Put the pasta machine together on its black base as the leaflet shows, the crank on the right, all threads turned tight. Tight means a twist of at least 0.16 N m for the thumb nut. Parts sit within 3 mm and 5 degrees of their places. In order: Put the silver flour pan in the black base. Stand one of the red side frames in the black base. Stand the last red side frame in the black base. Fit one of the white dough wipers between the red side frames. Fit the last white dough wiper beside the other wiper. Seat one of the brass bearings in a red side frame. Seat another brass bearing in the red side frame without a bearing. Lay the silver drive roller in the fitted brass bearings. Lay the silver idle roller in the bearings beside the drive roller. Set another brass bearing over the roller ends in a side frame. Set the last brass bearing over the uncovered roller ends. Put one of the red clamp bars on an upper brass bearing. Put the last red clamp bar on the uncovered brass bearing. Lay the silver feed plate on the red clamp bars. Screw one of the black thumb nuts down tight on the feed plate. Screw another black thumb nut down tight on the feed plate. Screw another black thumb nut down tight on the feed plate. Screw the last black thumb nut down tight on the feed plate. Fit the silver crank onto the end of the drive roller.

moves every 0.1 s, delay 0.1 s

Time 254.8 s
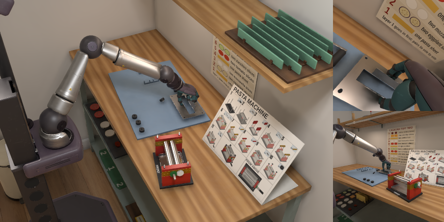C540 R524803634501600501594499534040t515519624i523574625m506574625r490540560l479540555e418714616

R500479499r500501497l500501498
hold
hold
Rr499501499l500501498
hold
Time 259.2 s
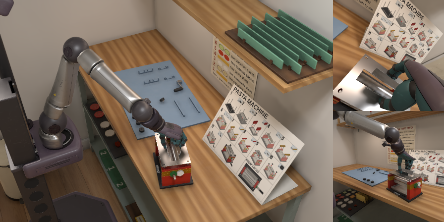C540 R505780535501600499599500517040t515519624i523574625m506574625r490543556l478542551e414694577

R501508499
R500506499
R498503501
R496502502499500500500
hold
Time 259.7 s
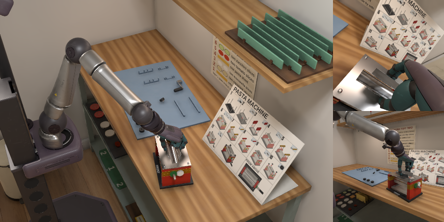C540 R505783535501600499599499517040t515518624i523573625m506573625r490543556l478542551e416694577

R498502500
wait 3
R500500500t500507499i500497500m500496499
Rt499500500i500500501m500499500
Rt500498500i500502500m500502500
Rt500497500i500505500m500504500
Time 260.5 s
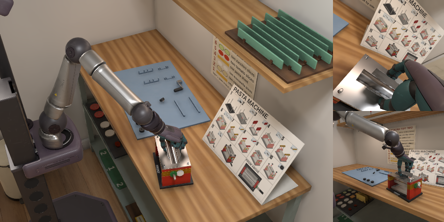C540 R505783535501600499599499517042t515516624i523573626m506574626r490543556l478542551e416694577

Rt500491500i500512500m500512500r500499502l500499501
Rt500489500i500514500m500512500r500500504l501498505
Rt500493500i500512499m500510499r500499504l500499504
Rt500498500i500507499m500506499r500497504l501498504
Rt500501500i500499500m500504500r500498504l500499504
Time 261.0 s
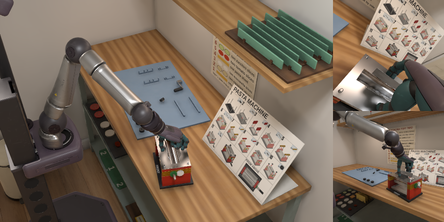C540 R505783535501600499599500517067t515506624i523589625m506587625r490542560l478540555e416694577

Rm500500501r500499505l501500504
Rt501502500i500496500m500497500
Rt501504500i500498500m500498500
R498499499t501500500m500497500r500500501l500500501
hold
Rt500499500
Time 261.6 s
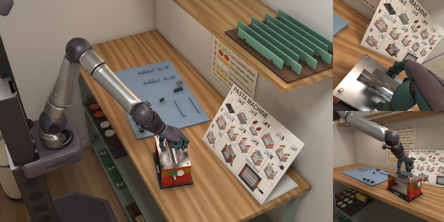C540 R505783535500600498599500517063t515508624i523586625m506587625r490540566l479539560e416694577

hold
R499497500
R499493500m500501500
R499483503
R499470509
R498465524
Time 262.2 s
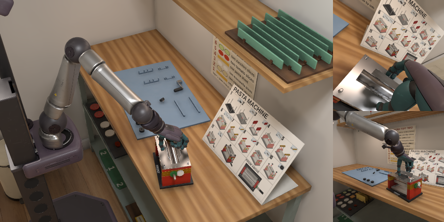C540 R505780535500600499599500517064t515507624i523586625m506586625r490540566l479539560e413693578

R498470542
R497482558
R497492566e470494516
R497499569e474496517
R497504569e479499517
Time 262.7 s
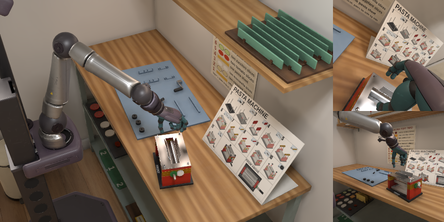C540 R504771555501600498599500517064t515507624i523586625m506587625r490540566l479539560e400690583

R497508569e483500518
R496512568e487502520
R496514568e491505524
R496517567e494507528
R497519566e496510531
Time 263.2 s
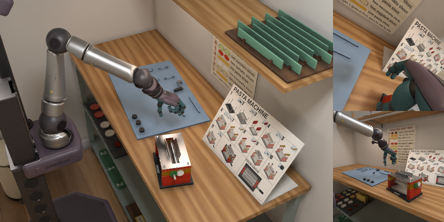C540 R502776584500600498599500517064t515507624i523586625m506587625r490540566l479539560e395691592

R497521565e498513534
R497524564e500515535
R497525563e500518537
R497525555e501517533
R498524542e503516527
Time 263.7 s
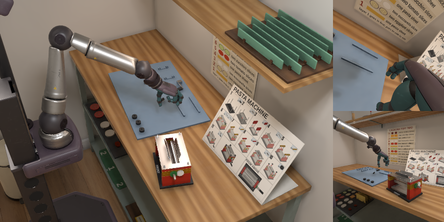C540 R501785611500600498599500517064t515507624i523586625m506587625r490540566l479539560e394697606

R498519526e504511518
R499512512e503506509
Re502502503
hold
hold
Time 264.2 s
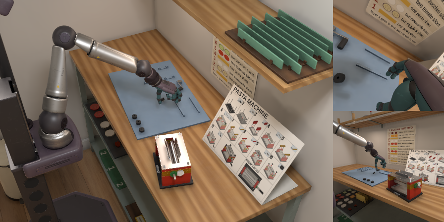C540 R501791620500600498599500517064t515507624i523586625m506587625r490540566l479539560e395700611

hold
hold
R500499498
R500498497
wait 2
R500499498
hold
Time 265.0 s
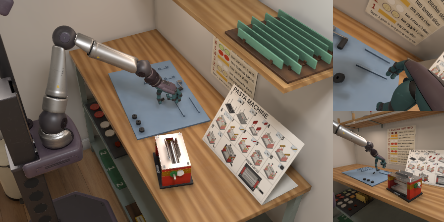C540 R501791619500600498599500517064t515507624i523586625m506587625r490540566l479539560e395700610

hold
R500499499
R500495499e501496501
R500489499e501491501
R499482499e501483500
R499477499e500478500
R499471499e499474500
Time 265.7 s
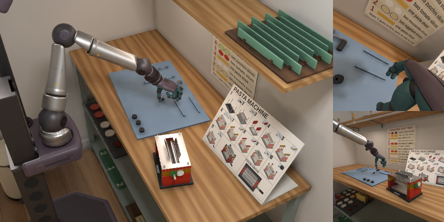C540 R501786620500600498599500517064t515507624i523586625m506587625r490540566l479539560e395695610

R499468498e499472500
R500467498e499471500
R499468499e499471500
R500470499e500472500
R499472499e501473500
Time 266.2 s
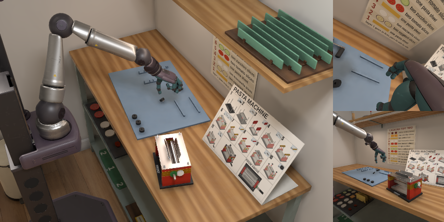C540 R501773620500600498599500517064t515507624i523586625m506587625r490540566l479539560e394683610

R500472498e501473500
R500472498e500473500
R500473499e501474501
R499472499e500474501
R499473499e501474501
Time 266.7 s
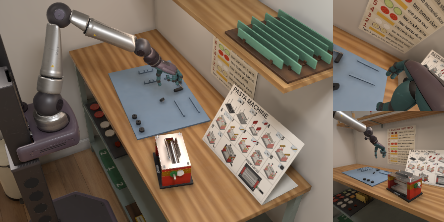C540 R501762620500600498599500517064t515507624i523586625m506587625r490540566l479539560e395672610

R499472498e500473500
R499472498e501473500
R500472498e501473500
R500473499e501473500
R500473499e501473500
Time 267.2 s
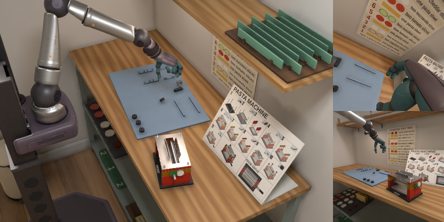C540 R501751620500600498599500517064t515507624i523586625m506587625r490540566l479539560e395661610

R499473499e501473501
R499471498e500472501
R499471498e500472501
R499473498e501473500
R499477499e503474501
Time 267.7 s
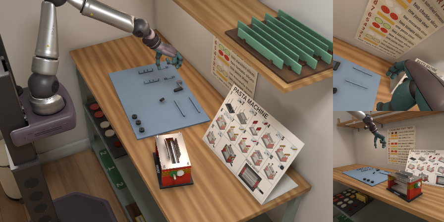C540 R501739620500600498599500517064t515507624i523586625m506587625r490540566l479539560e394649610

R500483499e504479501
R500490499e503486501
Re502494500
R499498498
hold
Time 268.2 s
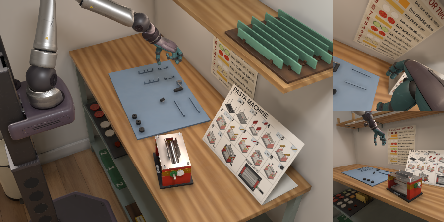C540 R501736620500600498599500517064t515507624i523586625m506587625r490540566l479539560e395644610

hold
hold
hold
B498496500
B493487500
B486475501
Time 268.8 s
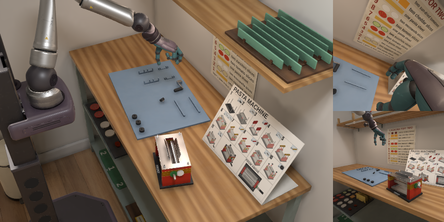C540 R501735619500600498599500517064t515507624i523586625m506587625r490540566l479539560e395644610

B479463501
B473454501
B470447501
B468443501
B468442501
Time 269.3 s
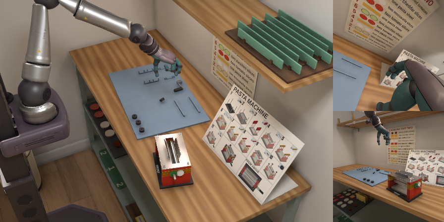C540 R499735591501600499598500517064t515507624i523586625m506587625r490540566l479539560e393643581

B468445501
B471449501
B475456501
B481466501
B487478500
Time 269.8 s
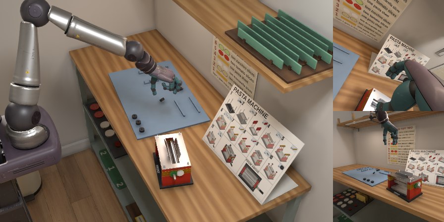C540 R497735562500600499598500518064t515507624i523586625m506587625r490540566l479539560e392644553

B494489500
hold
hold
hold
hold
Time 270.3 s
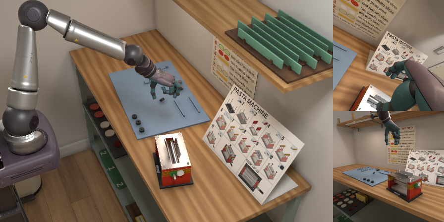C540 R497735560500600498598500518064t515507624i523586625m506587625r490540566l479539560e392644550

hold
R500499499
R501502505499498500500
R504506515497493500500
R507513530494487500500
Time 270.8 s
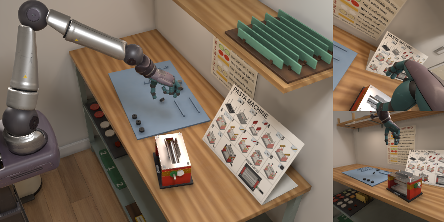C540 R498736562501600497598500520064t515507624i523586625m506587625r490540566l479539560e392644551

R510521546492481500500
R510531563490475501500
R508542576490471502500
R503553586491467503500
R497562592493465503500
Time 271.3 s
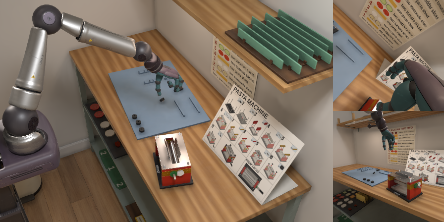C540 R501749587502599484585507552064t515507624i523586625m506587625r490540566l479539560e402655560

R491568593497464504500e547545517
R486569591500465505500e550548511
R483565586504468506500
R483557578508471506500
R485547568511476505500
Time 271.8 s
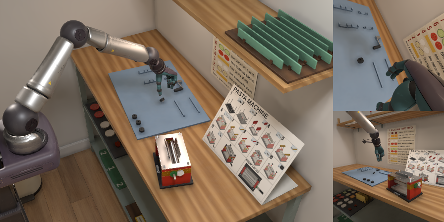C540 R496777624503599483551513585064t515507624i523586625m506587625r490540566l479539560e421675566

R489536556512481504500e538546495
R493526543512486503500e532540493
R497517532510490502500e526533492
R499510521508493501500
R500504511
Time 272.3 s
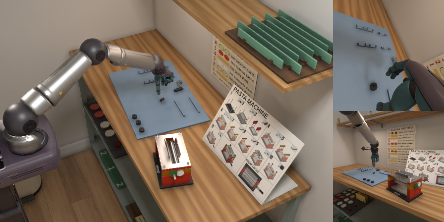C540 R493789643500600497531502595064t515507624i523586625m506587625r490540566l479539560e433690564

R500501504
hold
hold
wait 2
R499505499t500505500i500495500m500495500
R499512499501500501500t500512500i500487500m500488500
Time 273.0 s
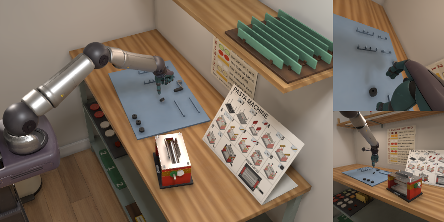C540 R493789645500600500530500595064t515507624i523586625m506587625r490540566l479539560e434692564

R499521500t500512500i500487500m500488500
R500527499t500502500i500499500m500499500
R499528499t500506499i500498500m500498499r500500498l500500498
R499524499t500503500i500498500m500497500r499500500l501500500
R498515499r500500501
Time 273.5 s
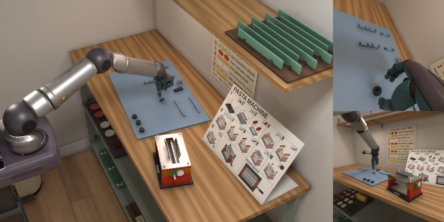C540 R493799645499600500530500595041t515520624i523575625m506576625r490540565l479539559e437699564

Rt500502500m500499500r500500501l500500501
Rt500508499i500496500m500497499r500500498l500500498
Rt500502500i500499500m500499500r500500499l500500499
Rt500506499i500497499m500496499r500500499l500500499
Rt500496501i500502500m500501501r500500501l500500501
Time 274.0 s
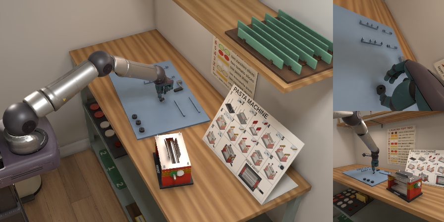C540 R493802645499600500530500595029t515526624i523570625m506571624r490540565l479539558e437701564

R500500503m500501501
R500502511r500500501
R500505516
R501507517
R503507512
R504506505
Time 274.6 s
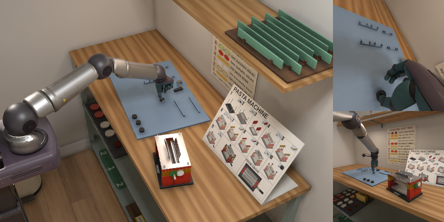C540 R493804650499600500530500595035t515522625i523572625m506572625r490540566l478539559e435709567

R504505499
R505504495
R504501493
R501496492
R497492488t499499500
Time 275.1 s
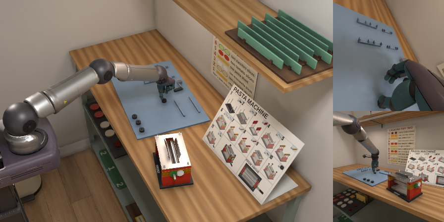C540 R495806650499600500530500595035t516522625i523572625m506572625r490540566l478539559e436711567

R494487483
R493487483501500499500
R494491487
hold
hold
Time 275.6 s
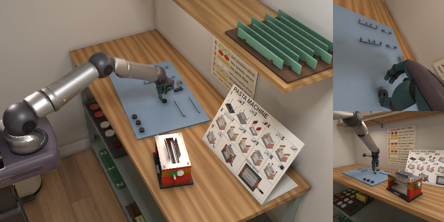C540 R493802645500600501530499595036t515521625i523572625m506572625r490540566l478539559e437701564

hold
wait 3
R505498495
R509498491
R509499491
R505499494
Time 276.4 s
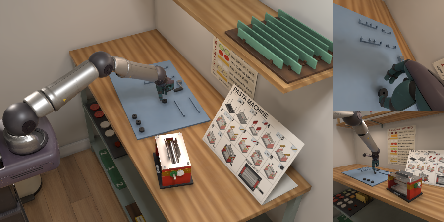C540 R495802644500600501530499595036t515521625i523572625m506572625r490540566l478539559e438702563

hold
hold
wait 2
R499507498
R499514498
R499520498
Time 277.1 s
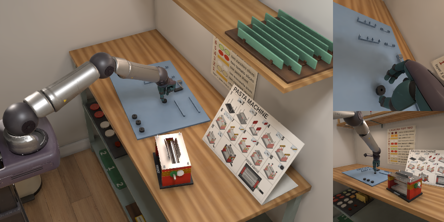C540 R496803643500600501530499595036t515521625i523572625m506572625r490540566l478539559e439703563

R500519499
R500514499
hold
hold
hold
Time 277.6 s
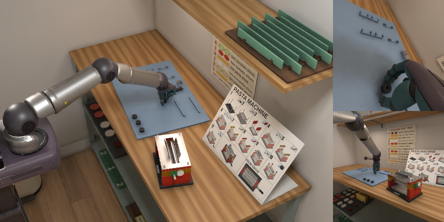C540 R496809643500600501530499595036t515521625i523572625m506572625r490540566l478539559e440708563

Rt500507500i500495500m500494500
Rt500513500i500489500m500488500
Rt500513500i500489500m500488500
Rt500505500i500495500m500494500
Rt500505498i500499499m500498498
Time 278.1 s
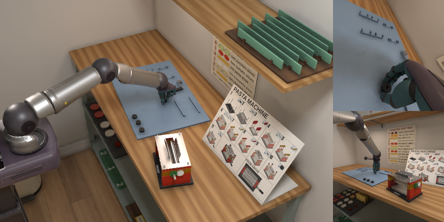C540 R496809643500600501530499595020t515529626i524564626m506563627r490540566l478539559e440708563

Rt501512496i500497499m500495497r500500498l501500499
Rt501518494i499494498m499492496r500500497l501500497
Rt501519494i499492498m499491496r500500497
R499498498i499491497m499490496r500500497l501500497
R499493498r500500497
R499486498t501512497i499494499m500493498r500500497l500500498
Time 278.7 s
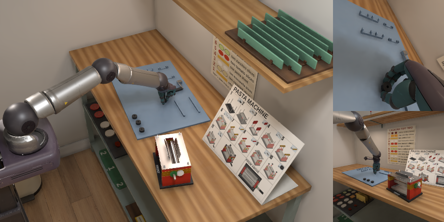C540 R496809643500600501530499595017t515531624i524564625m506563625r490540562l479539556e440708563

R500479499i499494499r500500497l500500498
R500477499l500500498
R500482499i499494498m500493497r500501498l500501498
hold
hold
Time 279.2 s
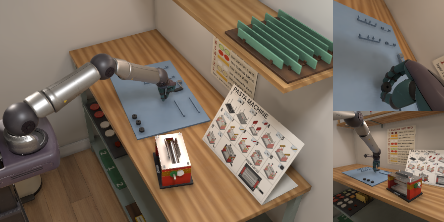C540 R496803643500600501530499595018t515530625i524564626m506563626r490540558l479540553e439703562

R499498498t501513496r500501499l500501499
hold
hold
Rr499501499l500501499
R500495495
